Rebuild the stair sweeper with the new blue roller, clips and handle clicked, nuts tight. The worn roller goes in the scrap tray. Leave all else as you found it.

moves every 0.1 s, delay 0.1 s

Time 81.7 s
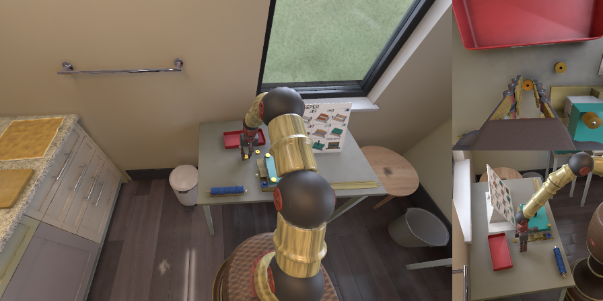C553 R530732412500600499600500508023e536583344

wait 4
R500500499500500500512
hold
hold
hold
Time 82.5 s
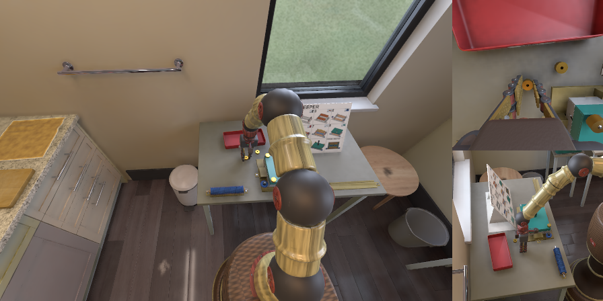C553 R530733413500600500600500508023e536583344

hold
hold
hold
hold
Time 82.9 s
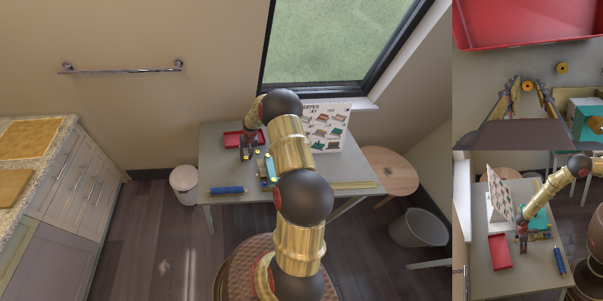C553 R531733413500600500600500508035e536584344

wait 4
R501499499
hold
hold
hold
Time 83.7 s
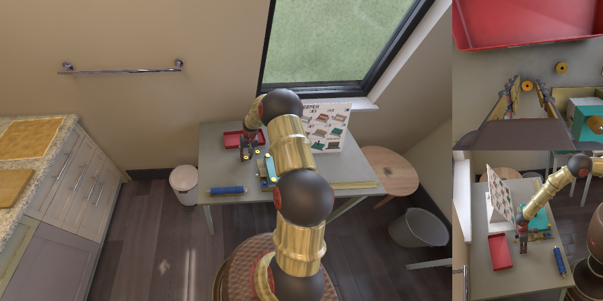C553 R531734413500600500600500508035e536584344

R501490499500500500507
R501481499500502500500
R501470499501509500500
R503463497500516500500
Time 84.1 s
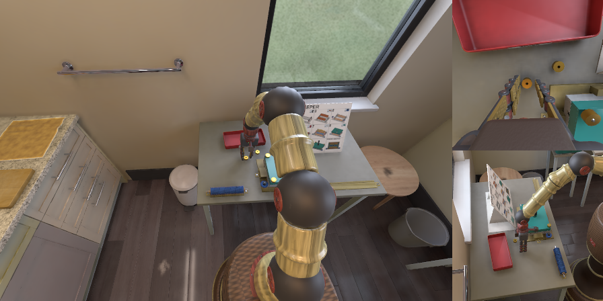C553 R531727412500600500600500502036e536579341

R508456497500519500500
R515455495500520500500
R526461492500520500500
R535472489499519500500
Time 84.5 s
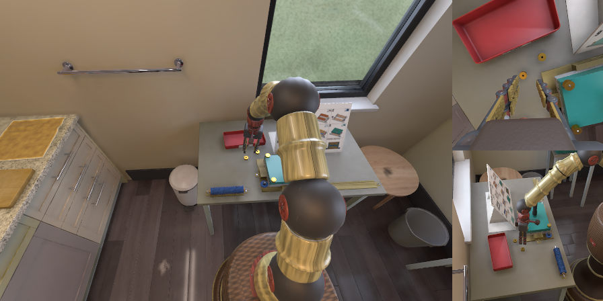C553 R538709411500600501596500473042e541567333

R541485488499519500500
R541494488499520500500
R535501489500520500500
R527505491500519500500
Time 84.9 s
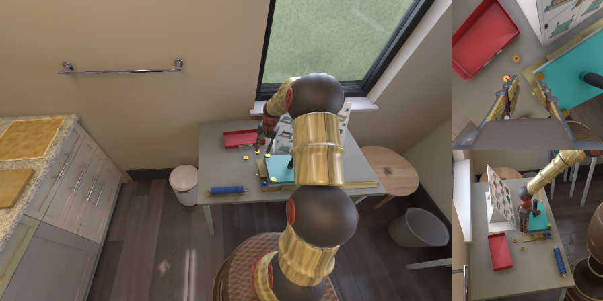C553 R554706406499600500584501446042e548564329

R516507494500519499500
R507505497500521499500
R501503498500528500500
R500500499500535500500
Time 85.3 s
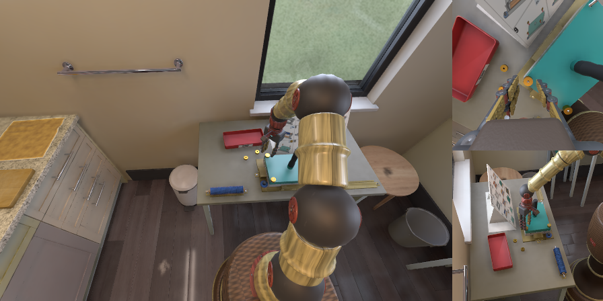C553 R558709405499600500561501421042e551565330

R500498499500538500500
R499497499500539500500
R499498499500540500500
R499498499500537500500
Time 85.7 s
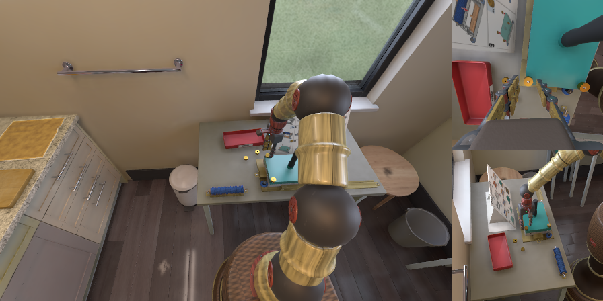C553 R559709405500600500507500400042e551565330

R499498499500523500500
hold
hold
hold
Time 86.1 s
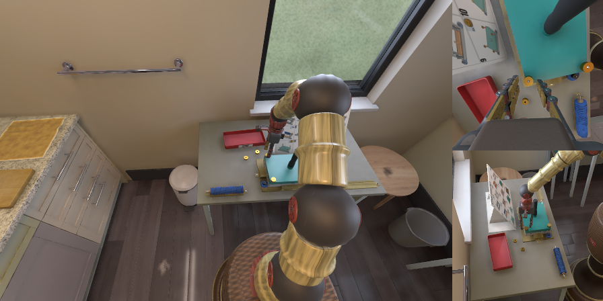C553 R558709405500600500487500401042e551565330

hold
hold
R499498498
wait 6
R500506498
R500513498500501500471
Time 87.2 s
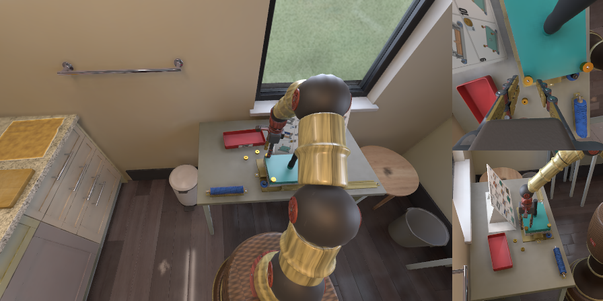C553 R558709405500600500487500401042e551566331

R499514498
R499509499
R499505498
hold
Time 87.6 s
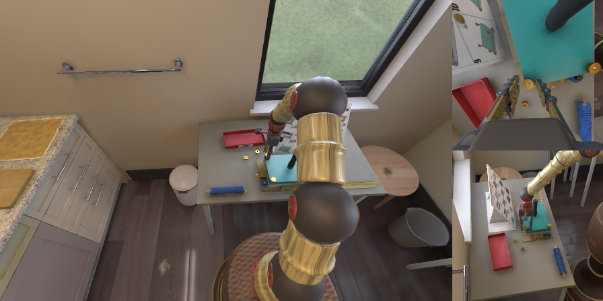C553 R558715404500600500486500401034e551568333

hold
hold
hold
hold
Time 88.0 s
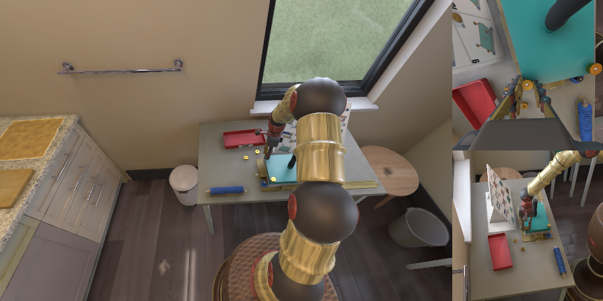C553 R558715404500600500486500401023e551569333

R500498499501486499500
R500498499501471499500
R500498499500459500500
R500497499500452500500
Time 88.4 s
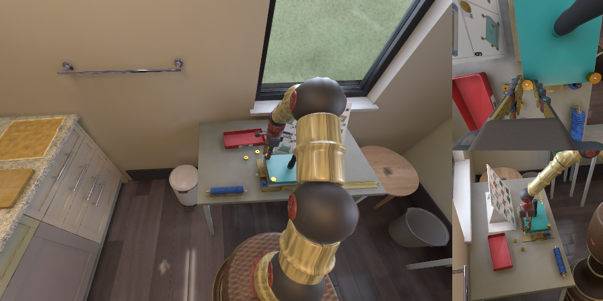C553 R558715404500600500514500401023e551568333

R500497499500449500500
R499498499500448500500
R499497499500448500500
R499497499500449500500
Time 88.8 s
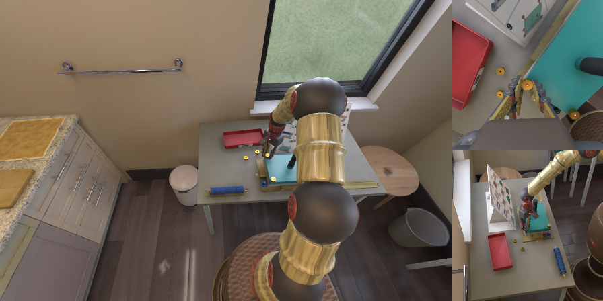C553 R558715404500600500579500438023e551568333

R499498499500449500500
R499498499500448500500
R499498499500448500500
R499498499500448500500
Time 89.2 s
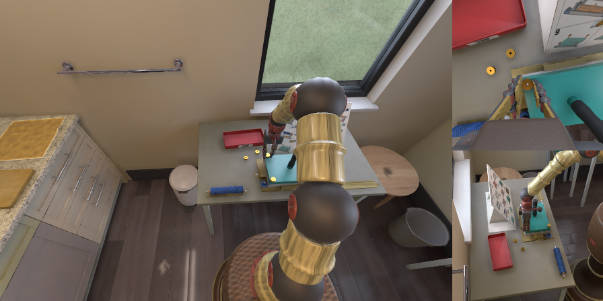C553 R558715404500600500599500511023e551569333

R499498499500448500500
R499498499500449500500
R499498499500449500500
R499498498500448500500
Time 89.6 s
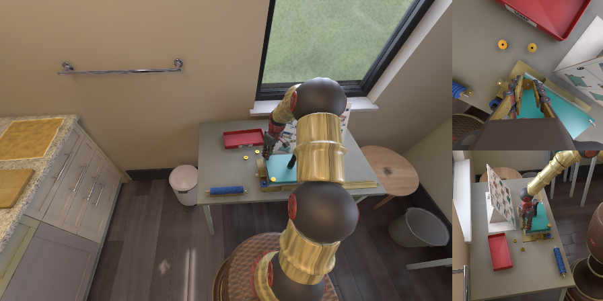C553 R558715405500600500564501577023e551569333

R499497498500448500500
R499497498500448500500
R499498498500448500500
R499498498500448500500
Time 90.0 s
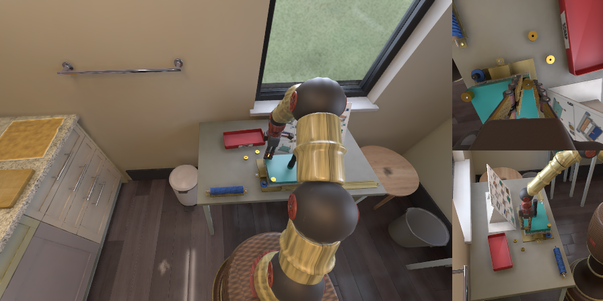C553 R558715404500600499492501600023e551569333

R499498498500449500500
R499498498500449500510
R499498498500448500500
R500498498500452500500
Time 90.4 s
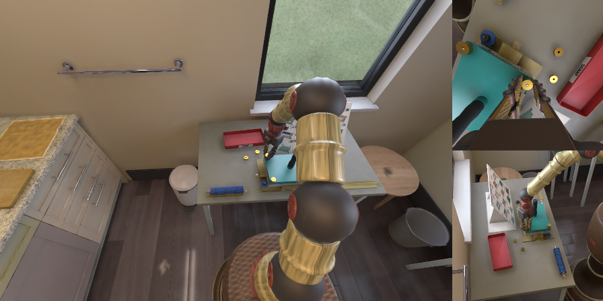C553 R558715405500600499425500566023e551569333

R500498498500470500500
R500498498501493500500
R499498499501521500500
R499498499500543500500
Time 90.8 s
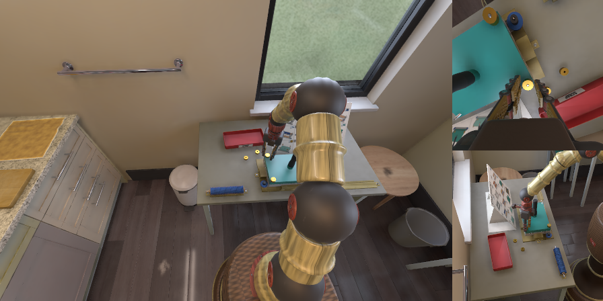C553 R558715404500600500408500540033e551568333

R499498499500554500500
R500498499500556500500
R500498499500555500500
R500498499500555500500
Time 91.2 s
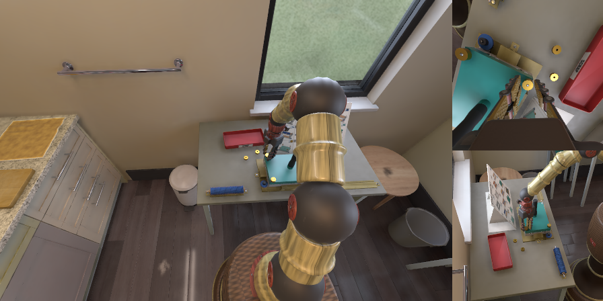C553 R558715404500600500464500593033e551568333

R499499499500556500500
R499499499500556500500
R499498499500555500500
R500498499500555500500
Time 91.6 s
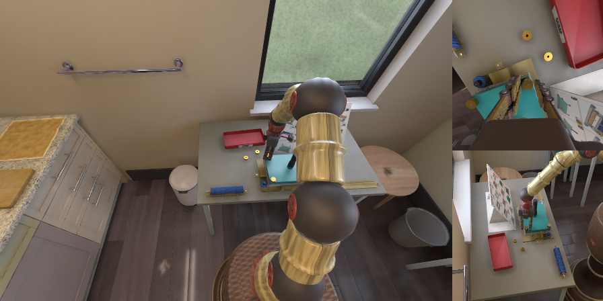C553 R558715405500600500545501590033e551569333

R500498499500555500500
R500498498500555500500
R499498498500555500500
R499498499500556500500
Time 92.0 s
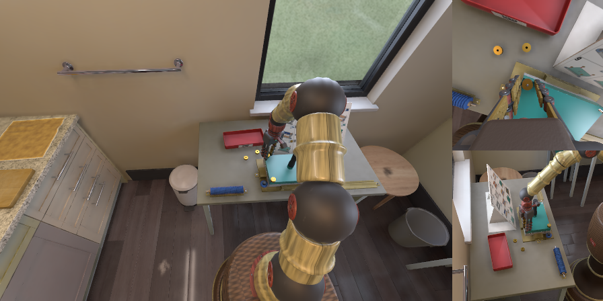C553 R558715404500600500596500528033e551568333

R499498499500556500500
R500498499501555500500
R500498499501555500500
R500498498500555500500
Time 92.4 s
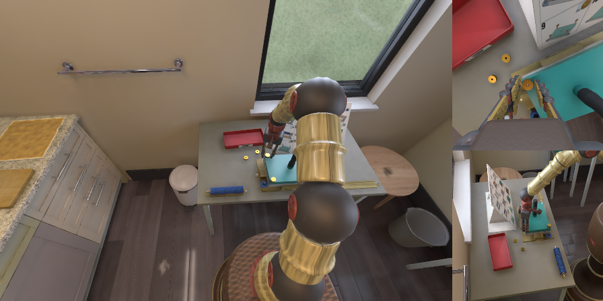C553 R558715404500600500586500448033e551568332

R499499499500555500500
R499499499500555500500
R499498499500556500500
R500498499500556500500
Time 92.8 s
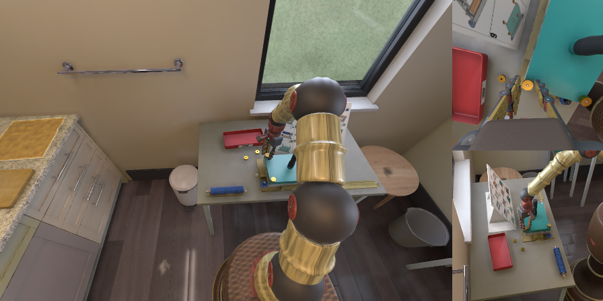C553 R558715404500600500520500402033e551568333

R500498499501555500500
R500498498501555500500
R499498498500555500500
R499499499500555500487
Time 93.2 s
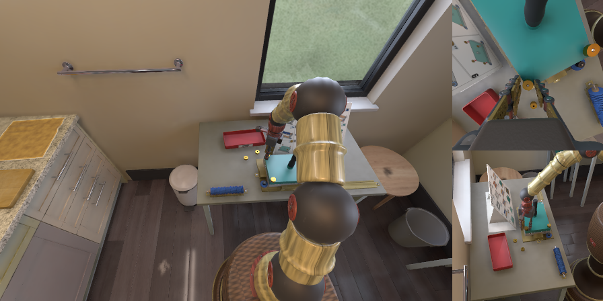C553 R558715404500600500441500419033e551568333

R499499500500555500500
R500498499500552500500
R500498498501533500500
hold
